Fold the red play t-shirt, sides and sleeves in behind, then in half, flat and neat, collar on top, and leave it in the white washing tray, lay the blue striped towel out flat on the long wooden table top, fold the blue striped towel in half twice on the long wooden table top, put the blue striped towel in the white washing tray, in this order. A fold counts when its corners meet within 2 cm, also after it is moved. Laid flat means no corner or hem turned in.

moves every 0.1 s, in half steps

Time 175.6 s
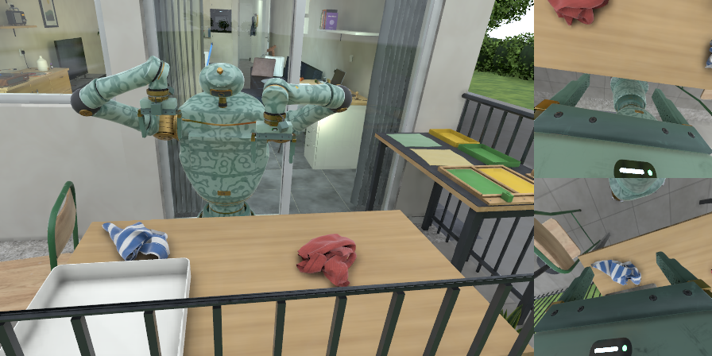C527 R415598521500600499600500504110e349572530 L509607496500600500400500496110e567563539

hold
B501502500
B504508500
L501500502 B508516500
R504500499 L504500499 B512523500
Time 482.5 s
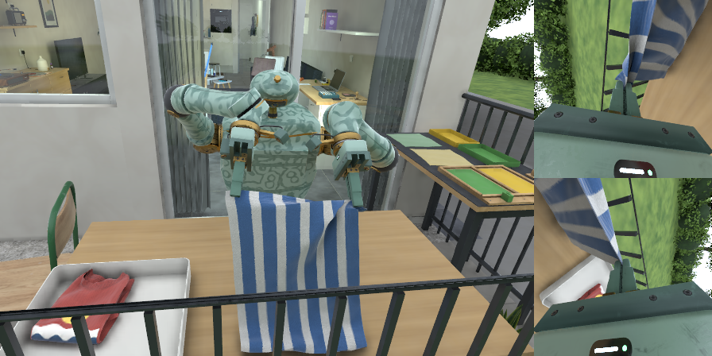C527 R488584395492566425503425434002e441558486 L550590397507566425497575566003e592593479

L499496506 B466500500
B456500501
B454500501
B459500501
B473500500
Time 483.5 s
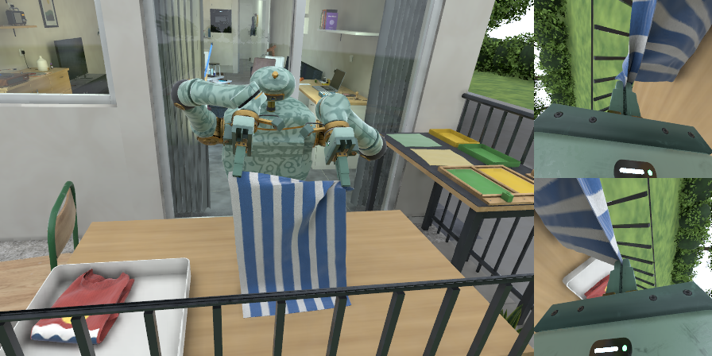C527 R487584419492566425503425434002e440558510 L550590421507566425497575566003e591593503

hold
hold
hold
hold
hold
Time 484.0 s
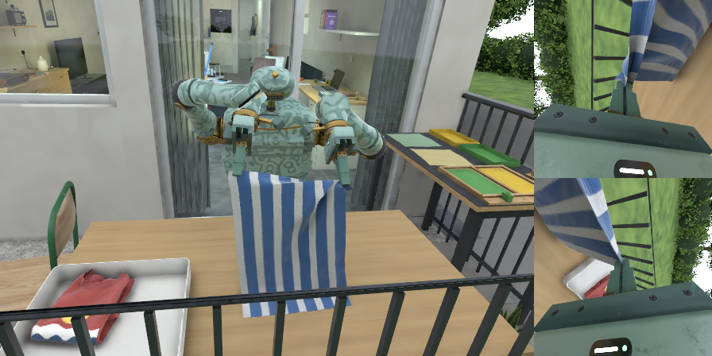C527 R487584419492566425503425434002e440558510 L550590421507566425497575566003e591593503

hold
hold
hold
hold
hold
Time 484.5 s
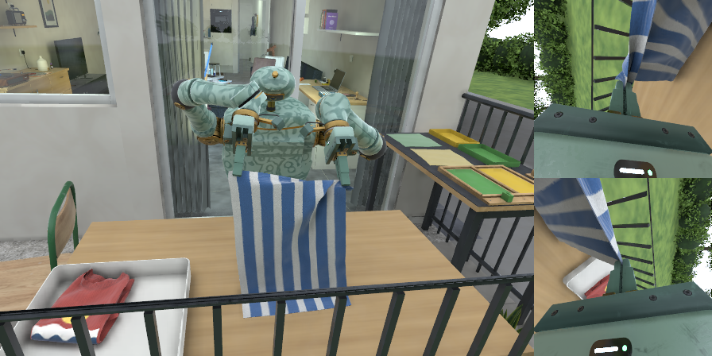C527 R487584419492566425503425434002e440558510 L550590421507566425497575566003e591593503

hold
hold
hold
hold
hold
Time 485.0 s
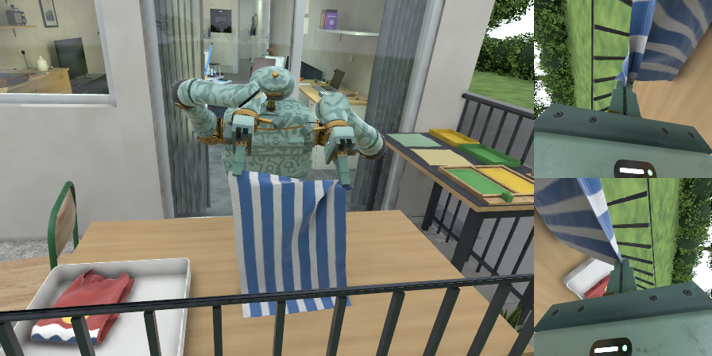C527 R487584419492566425503425434002e440558510 L550590421507566425497575566003e591593503

hold
hold
hold
R500512520503500500500 L499512518504500499500
R500530540508500501500 L498528538508500501500
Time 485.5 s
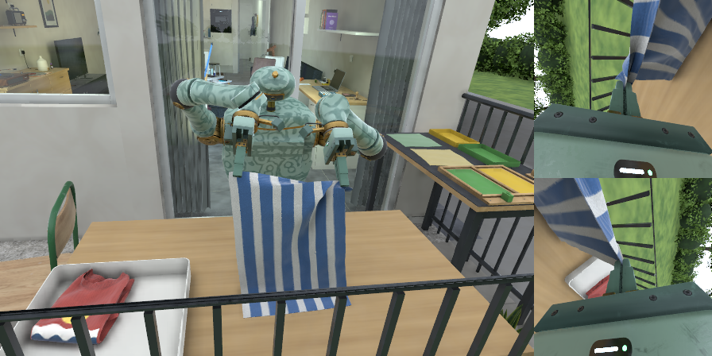C527 R487586421492566426503426433002e439558510 L549592423507567426497574567003e592594503

R497542557513500501500 L499542553513500501500
R499552566517500500500 L498550561516500501500
R496556570517500500500 L496554562517500500500
R496558570517500500500 L497558564517500500500
R497556567516500501500 L496556562517500500500
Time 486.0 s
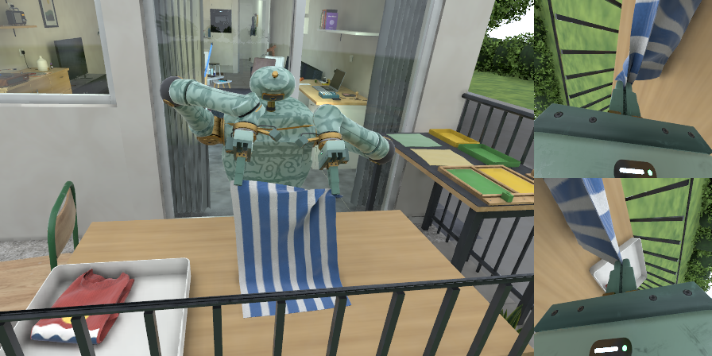C527 R486599437492575434503434425002e431557513 L549605437507575434497566575003e600598506

R499556563516500501500 L497554560516500501500
R498556561516500501500 L498554558516500501500
R499556560516500501500 L499554556516500501500
R499558560516500501500 L497556557516500501500
R499558560516500501500 L497556557516500501500
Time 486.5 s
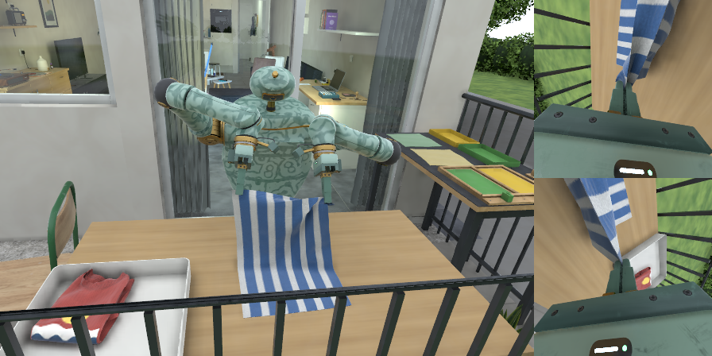C527 R486616454491584446504446416002e426558513 L548621454506584446496555584003e607600509

R498558558514500499500 L497554554516500501500
R498558558514500499500 L499554553517500500500
R498560558517500500500 L497556554520500500500
R498560558517500500500 L496556552523500501500
R499558556516500501500 L498556551526500501500
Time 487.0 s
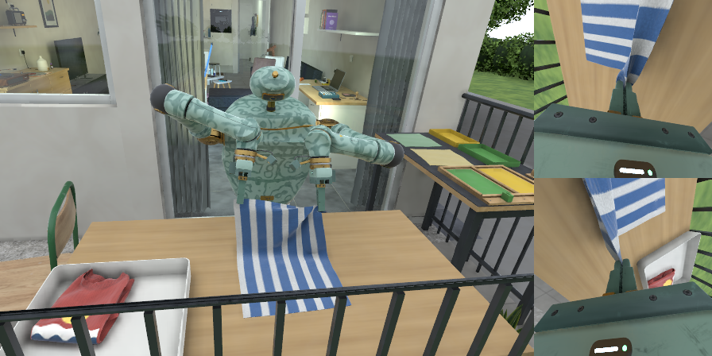C527 R485632470492590458504458409002e423563511 L547636468506592461496539592003e611603511

R499560556516500501500 L498556551528500501500
R497558554516500501500 L498554551528500501500e504524502
R497558554516500501500 L498554551528500501500
R498554551514500499500 L498550548527500503500
R499552550513500501500 L498546548526500501500
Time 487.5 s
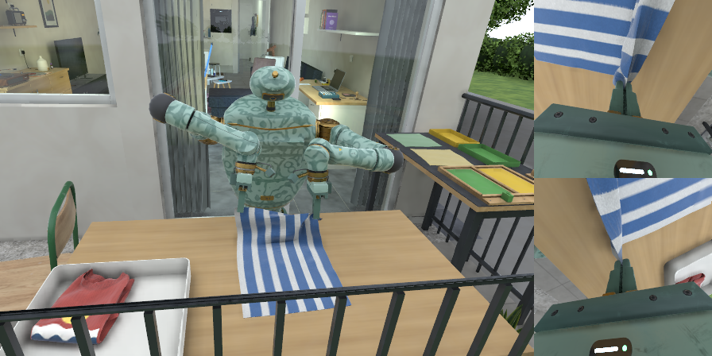C527 R484648484491595470504470405002e423569507 L547651481504599485496515599003e613608512

R498552551513500501500 L498540548524500499500
R498550551513500501500 L498538551523500501500
R499546550513500501500 L497536550521500502500
R499546550512500499500 L498534548521500502500
R499542543510500500500e509520488 L498530541518500501500
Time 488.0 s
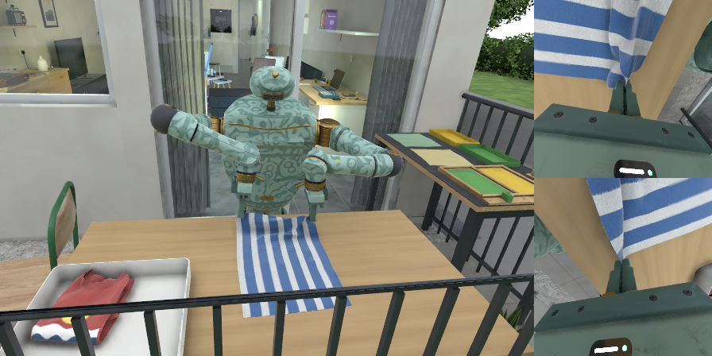C527 R484661497491598480504481402002e424577503 L547661494503600505496495600003e613613513

R498534531 L498526531516500501500
R499528523503500500500 L500522520513500501500
R500524517 L499520513507500500500
R499518513 L499516508504500499500
R499512508 L499512506503500500500
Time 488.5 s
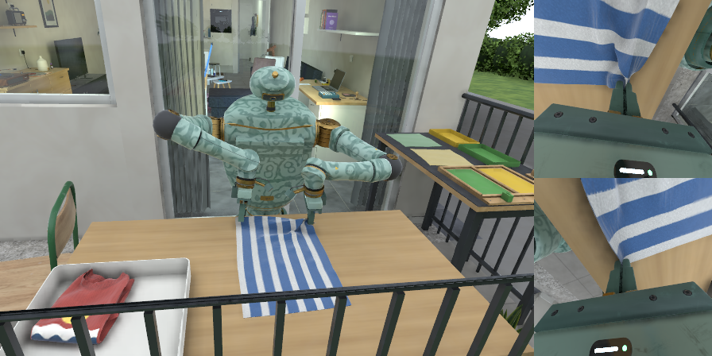C527 R484668501490598482504483402002e426580500 L546667498503599514496486599003e613616513

R499508506
L501500502
hold
R500498500
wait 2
L499500506
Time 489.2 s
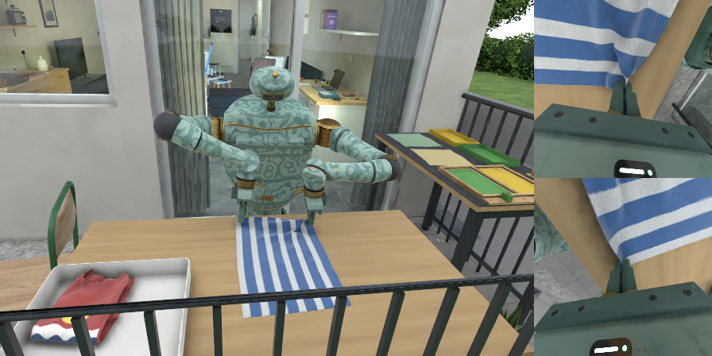C527 R484669502490598482504483402002e427581500 L546667498503599514496486599003e614617513

R498500501 L498500511
R498502501 L499500516
R498504504 L499498518
R498504504 L499498518
L500500517
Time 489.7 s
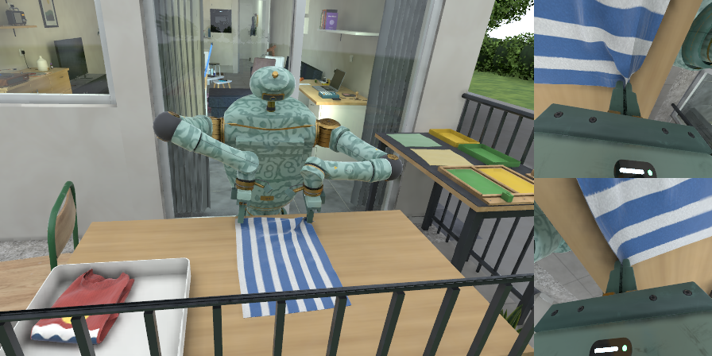C527 R483670502490598482504483402002e426582500 L546667502503599514496487599003e614617514

R498502501 L501500514
R500502503500500500510 L500500510500500500510
R500500503500500500508 L499500508500500500509
R499498506503500500518 L500500507497500500510
R500498507 L499500508496500501500e502508503
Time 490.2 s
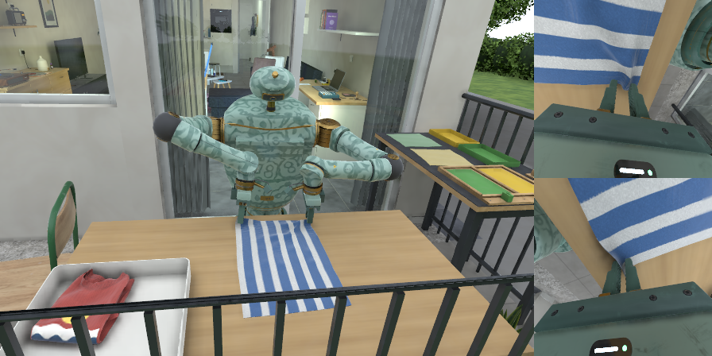C527 R483670503490598483504484401019e426582500 L546668504503599512496488599023e615617514

R499498508504500499520 L498500511496500501512e502508503
R500498510506500501500 L499500513494500499500e502504503
R500498510506500501510 L499498513494500499512
R500498510506500501500 L499498513494500499500
R500498510506500498504 L501500512
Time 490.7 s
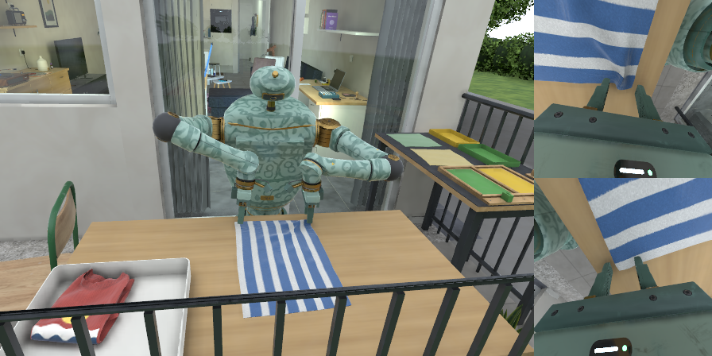C527 R483670505490599488504489401043e426582500 L546668508503600508496493600046e615618515

R499494508504500499500 L500496510
R496488508503500500503 L502490509498500501503
R498480507503500500500 L502480509
R498472507503500500503 L503474508500500500500
R498468507503500500500 L502472506
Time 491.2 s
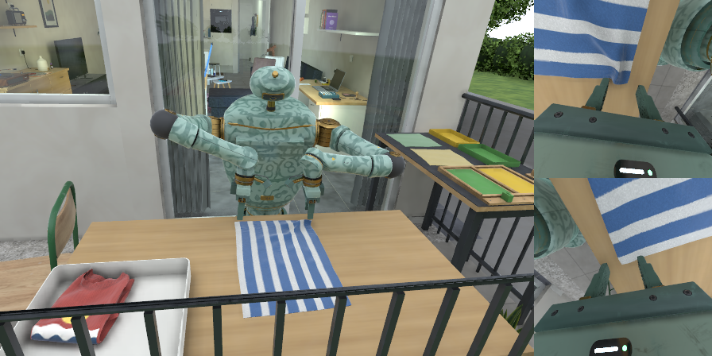C527 R483665507490599491504492400050e424580501 L546663509503600507496493600049e616615515

R498468504504500499500 L502470503
R499464496504500499500 L505466496
R499460486503500500500 L507462485497500500500
R501456474504500502500 L507460475
R501450464506500501500 L508454467497500500500
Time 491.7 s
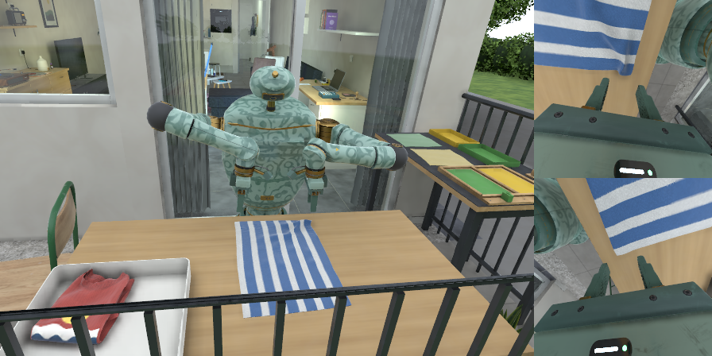C527 R483654503490599495504496400050e421575504 L548654506503600506496494600049e617607515

R501450457 L509452458496500501500
R501450454503500500500 L508452454494500499500
R503450453503500500500 L508454454494500499500
R502456456504500499500 L508458457494500499500
R501464464503500500500 L507464465e495488496
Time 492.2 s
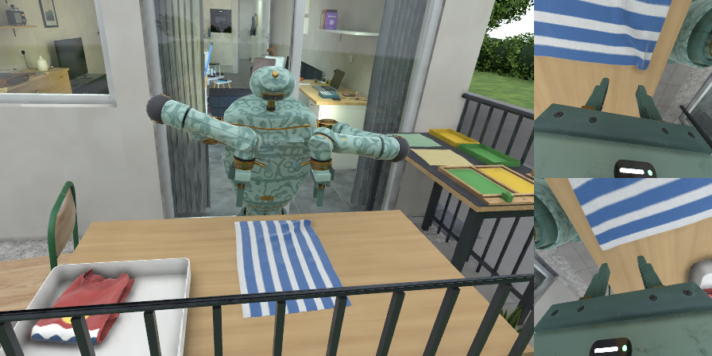C527 R483643492490600499505499400050e420570507 L550643495503600502496498600049e617599515

R500472473 L505472474497500500500
R499484486501500502500 L502486486497500500500
hold
hold
hold
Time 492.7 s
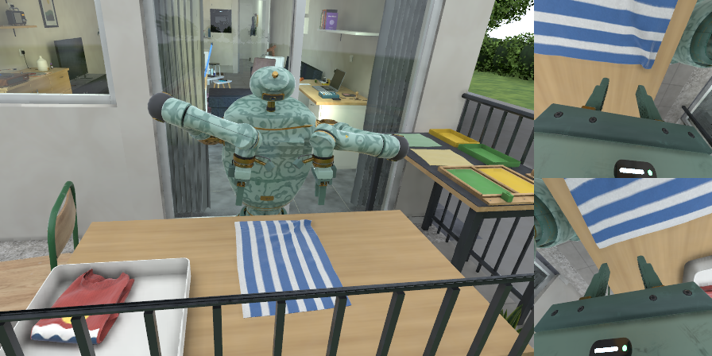C527 R483639488489599500504500400050e421569508 L551639491503600500496500600049e616598515

L496514518503498500497
L492528533507496502492
L489540545510496503500
L487548554512494503495
L487552559512494503500
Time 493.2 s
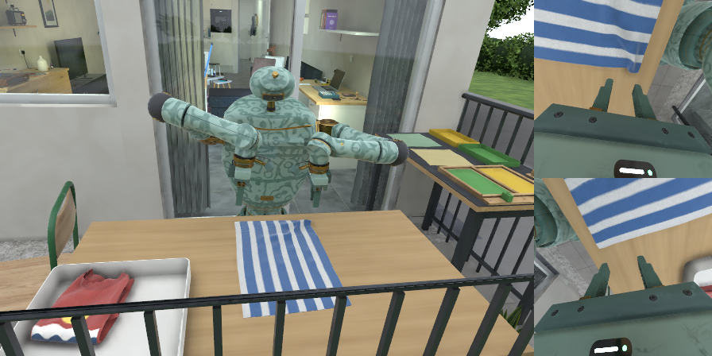C527 R483639488489599500504500400050e421569508 L548649501501600508492492599036e617603515

L487554557511494502495
L489552550508496501500
L490548540507498502500
L492544530504498502500
L494542522
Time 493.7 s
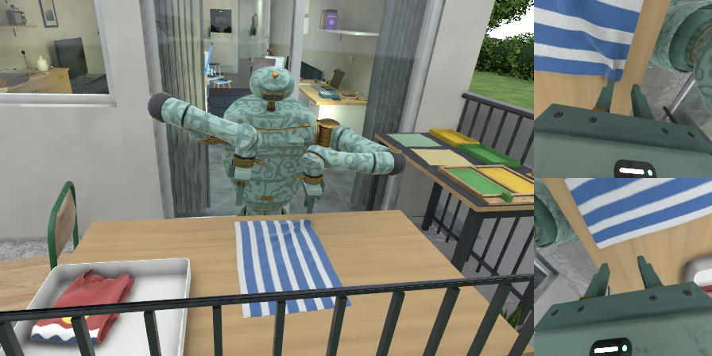C527 R483639488489599500504500400050e421569508 L545662512500599514489486598031e617612516

L495538516e498538504
L496536515
L498530511
L498526507
L500518503
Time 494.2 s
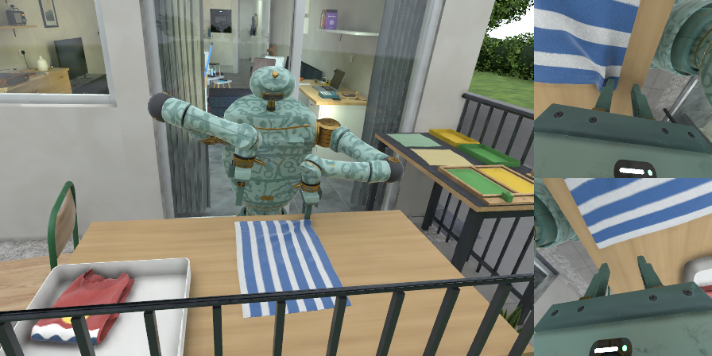C527 R483639488489599500504500400050e421569508 L545670515500599514489486598031e617620517

L500512503
L500508500
L500508500
hold
L500504503
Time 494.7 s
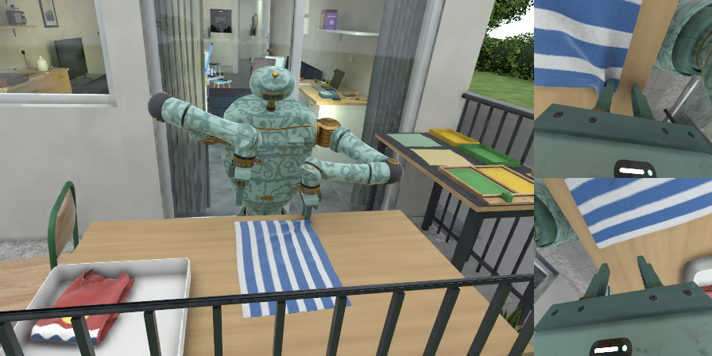C527 R483639488489599500504500400050e421569508 L545673515499599514489486598031e617622517

hold
hold
L499504506
L500504510
L501504514
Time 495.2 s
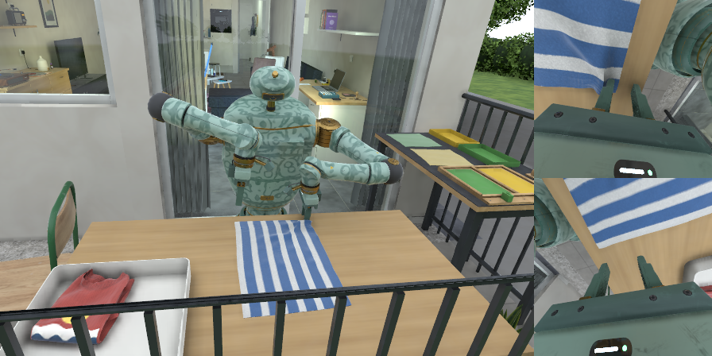C527 R483639488489599500504500400050e421569508 L545673516499599513489487599031e617622517

L500504517
L501504519
L501504519
L501504519
L500504517
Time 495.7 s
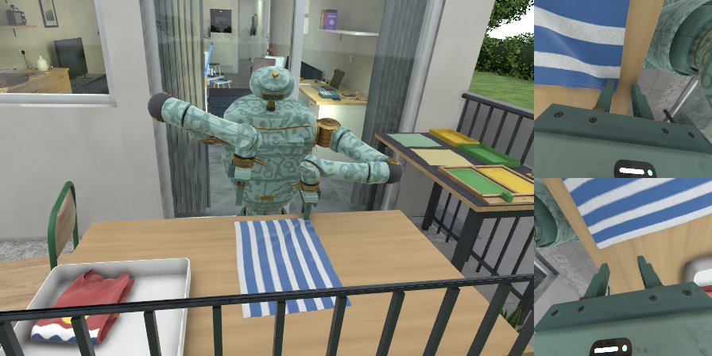C527 R483639488489599500504500400050e421569508 L545673520499599513489487599031e617622517

L502504513
L503502510
L500492507
L500480503
L500468500
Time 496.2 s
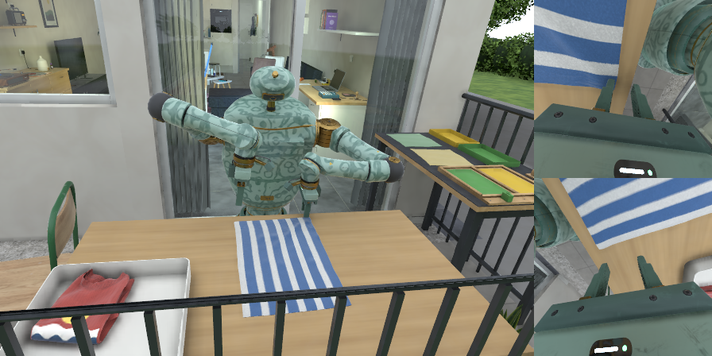C527 R483639488489599500504500400050e421569508 L545670521499599514489486598031e617620517

L500458497500500500504
L504456485
L508456470497500500504
L512454452494500499500
L516452434492500499504e507474502
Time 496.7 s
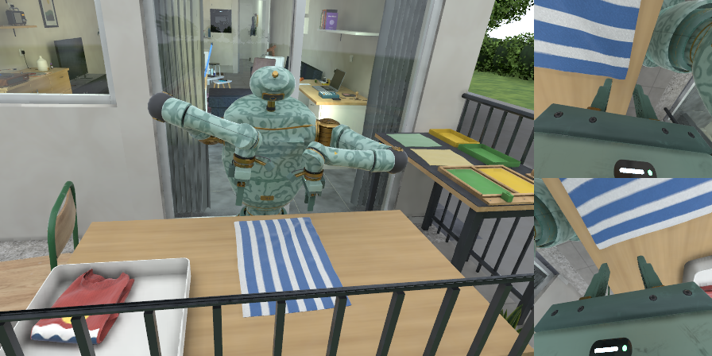C527 R483639488489599500504500400050e421569508 L547658513500599511489489599042e618610516

L519452421490500500500
L521454417490500500504
L521456417490500500500
L519460421490500500504
L516466434492500499500
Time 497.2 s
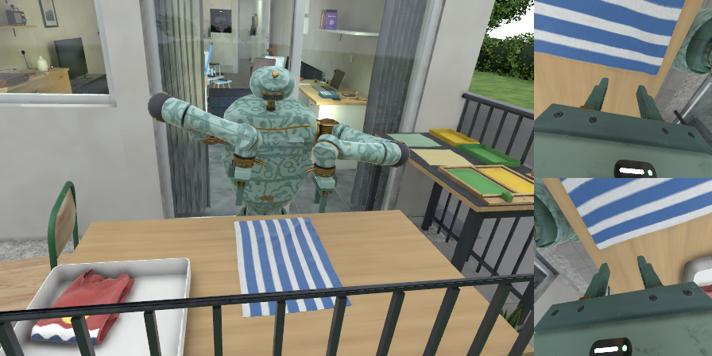C527 R483639488489599500504500400050e421569508 L552648493499600503489497599051e619604517

L513474451493500498500
L507486475494500499500
L502496493
L500500500
hold
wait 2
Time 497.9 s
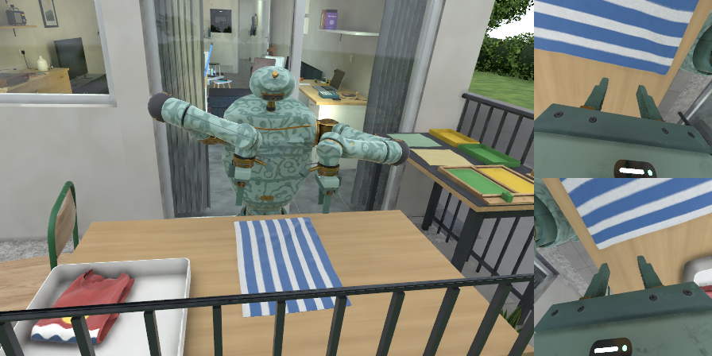C527 R483639488489599500504500400050e421569508 L553644486500600500489500599051e618603516

hold
B503501500
B506501500
B508502500
B511502500
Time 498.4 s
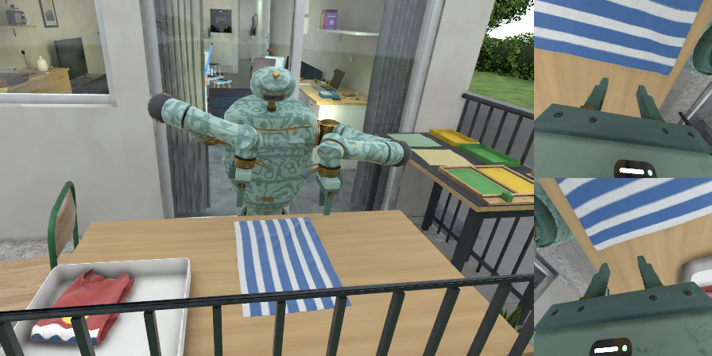C527 R484639486489599500504500400050e422569506 L554644484500600500489500599051e619603514

B514503500
B516504500
B517504500
B518504500
B520505500
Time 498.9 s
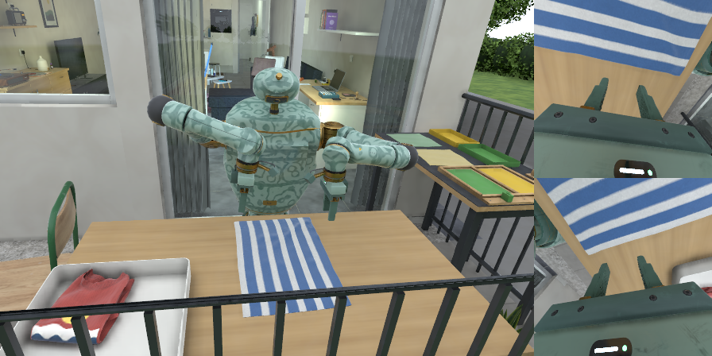C527 R486639478489599500504500400050e424569497 L556644476500600500489500599051e621603506

B521505500
B522505500
B521505500
B520505500
B520505500
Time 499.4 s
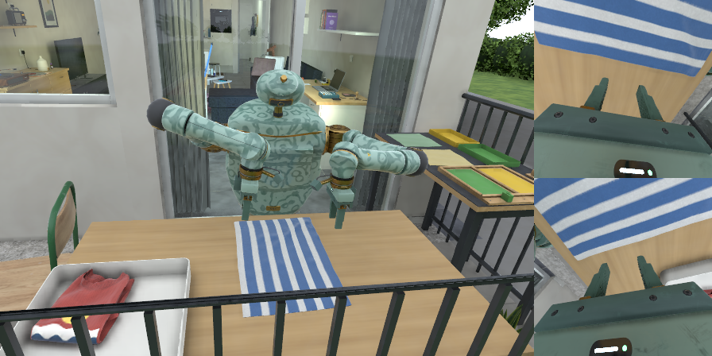C527 R490639466489599500504500400050e428569486 L560644464500600500489500599051e624603495

B518504500
B517504500
B515503500
B513503500
B510502500
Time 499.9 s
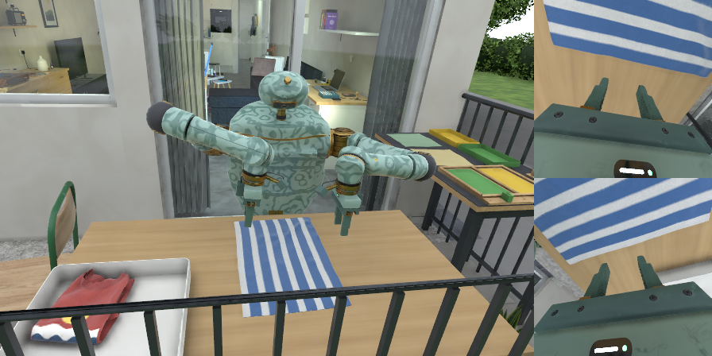C527 R492639457489599500504500400050e430569477 L562644455500600500489500599051e627603486

B507502500
B505501500
hold
hold
hold
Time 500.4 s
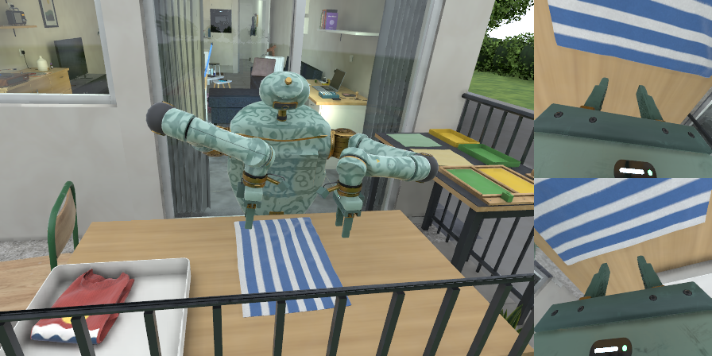C527 R492639456489599500504500400050e430569475 L562644454500600500489500599051e627603484

hold
hold
R500502473500498497500 L497502482
R501506444502496496500 L494502465502500499497
R502510422502496493500 L492504449503498500500
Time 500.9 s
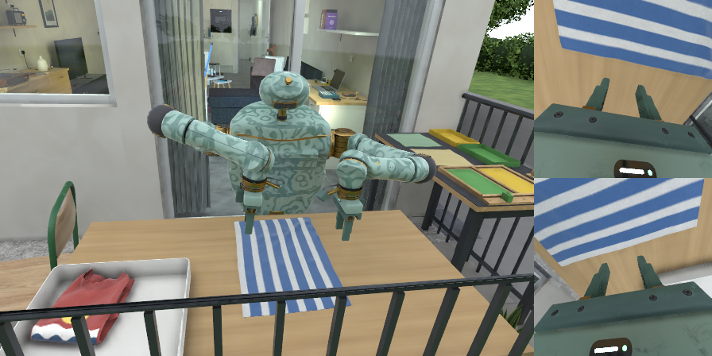C527 R492640450491600500506501400050e431570474 L562645450500600501489499599048e625603482

R502512412502494493497 L491506440
R501512407502494493500 L491506437500498500500
R501514407502494493500 L493506436502498499500
R501516410500494493500 L493508436
R502516414500496493500 L494510438500500500500
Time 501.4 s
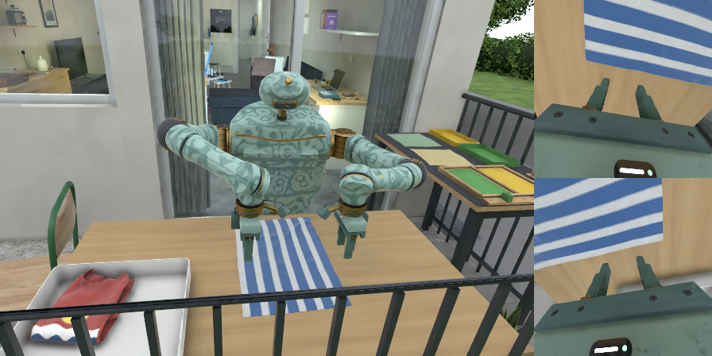C527 R493644423498600503512504401047e439577468 L559647431500600503487497599048e615605476

R503518426499498496500 L497512445
R503522436499498498500 L499514448
R503528446 L498520454
R502534456 L499528458
R502540462 L502532462
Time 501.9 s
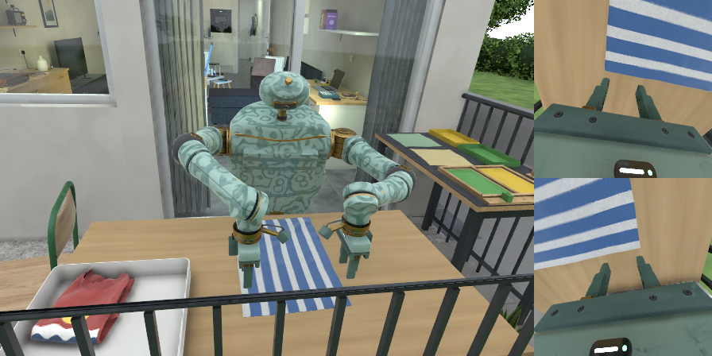C527 R494651408500600504513504401047e450586463 L559653418500600504488496599048e606609472

R501544464 L503536463
R500542470 L502536469
R501540474 L500536473500500500500
R502532479 L501528477
R501526484 L500522483
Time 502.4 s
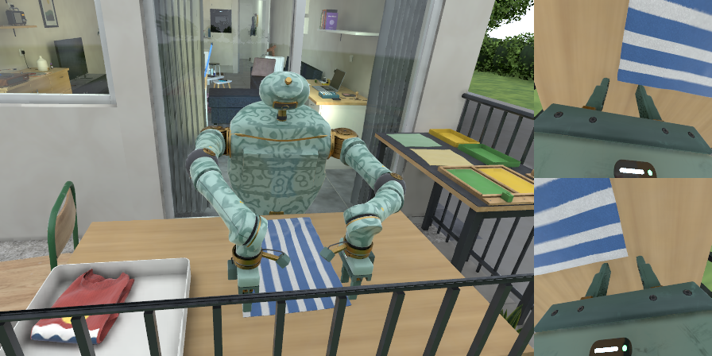C527 R494662400500600504513504401047e459597461 L560662411500600504488496599048e599615470

R500514493 L500512490
hold
hold
hold
R503506500500500500497 L501508502500500500497
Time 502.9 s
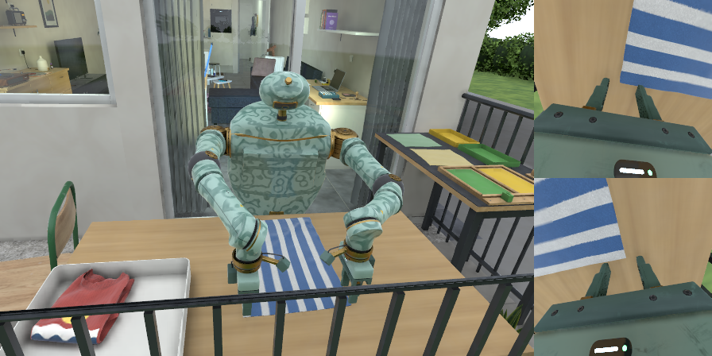C527 R494663399500600503513503401047e460599461 L560663410500600504488496599046e598616469

R506516501 L501518504500500500496
R508526504 L501528504
R508528504 L502530503
R507526502 L502528503
R504520502 L501524504
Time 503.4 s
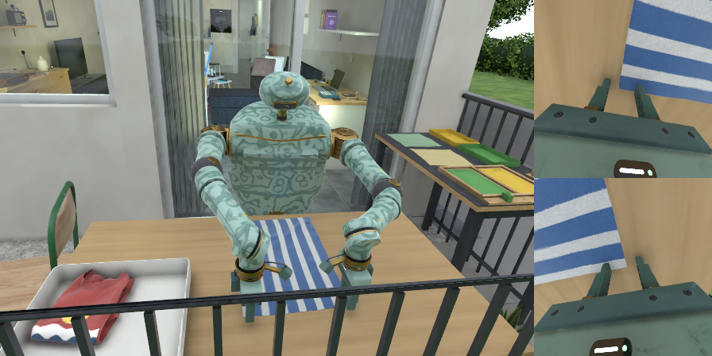C527 R496670400500600504513504401044e462603460 L560671410500600504487496599044e598620470

R501514502 L501516502
R501510502 L500510500
R501506502 L498506501
R501506502 L500504503
L501502502
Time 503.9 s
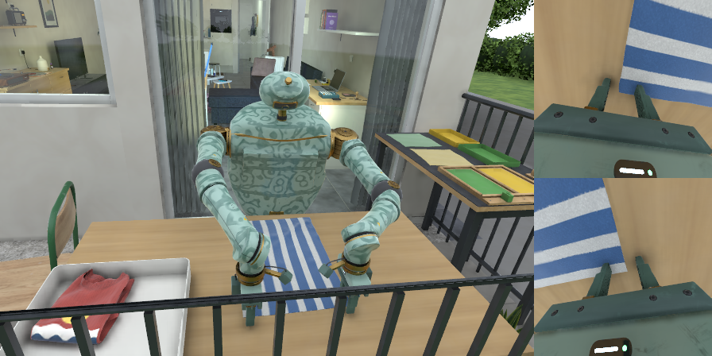C527 R496673400500600503512503401043e463605460 L560674411500600504488496599044e598622470

R498502501 L501502502
hold
hold
R499502506500500500492 L500500503500500500492
R499502508500500500486 L500500507500500500487
R499502508 L499500508
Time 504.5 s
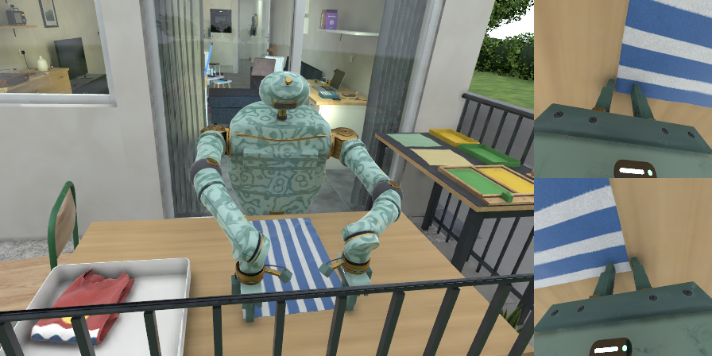C527 R496673401500600503513503401029e461604460 L560674411500600503488497599031e599622471

R499502506500500500494 L499502508500500500490
R499502508 L499502508500500500490e504510502
R499502508500500500490 L499502508500500500495
R499502508 L499502508
R499502508501500502494 L499502508500500500492
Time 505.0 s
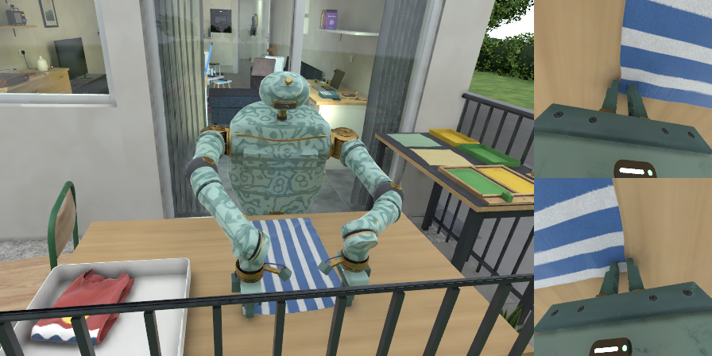C527 R496673402500600503513503401011e459603460 L560674413499600503487497599011e601623471

R499502508 L499502508
R498502507500500500496 L499502508502500499497
R496502508 L499502508
R499504508500500500503 L499502508500500500503
R499504506
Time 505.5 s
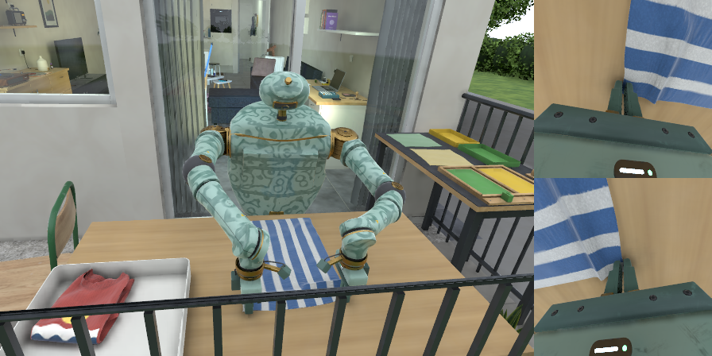C527 R496673404500600503513503401005e456602460 L560674415500600503487497599006e602623472

hold
hold
R498502501500500500495 L500502503500500500495
hold
hold
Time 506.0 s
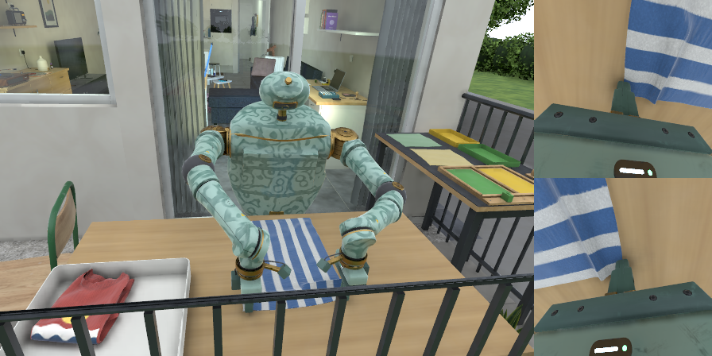C527 R496673404500600503513503401000e456601460 L559674415500600503487497599000e602623472

R500504503
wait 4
R498496504 L500496503
R498488507 L499488506
R498480507 L500478507
R498474511 L498472511
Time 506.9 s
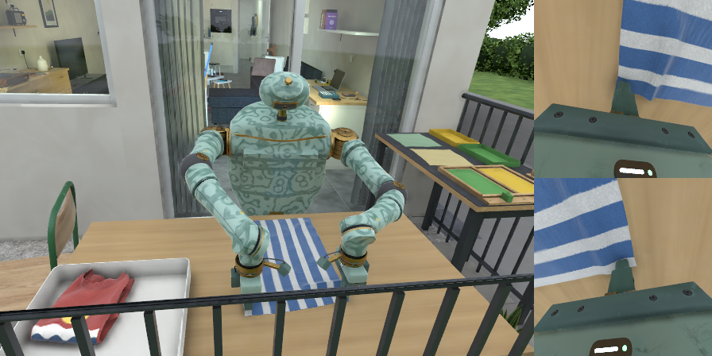C527 R496671405500600503513503401000e455600461 L559672416500600503487497599000e603622472

R499470516 L498470514
R497468517503500500500 L497468520503500500500
R498466524 L496466525504500499500
R496466528504500499500 L497466527504500499500
R496470525504500499500 L496470525
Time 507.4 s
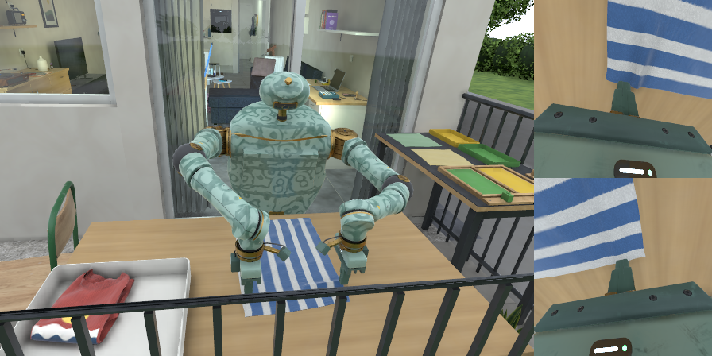C527 R495662410500600505513505401000e449593462 L559663421500600505487495599000e607617472

R497476520 L497476520503500500500
R498486511503500500500 L501488512
hold
hold
hold
